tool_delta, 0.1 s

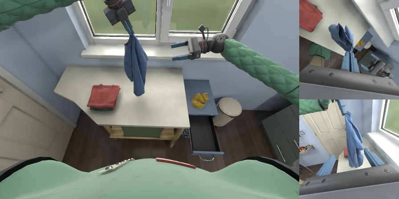R 124 427 555, -97 26 3, 4 1 100, 88. L -86 330 571, 32 94 11, 86 -34 37, 2. Base. Head 0 57. Camera 1638, 0 85 53, 100 0 0

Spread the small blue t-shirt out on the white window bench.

R500500500 L500501501500500519498 B500500500 E500500
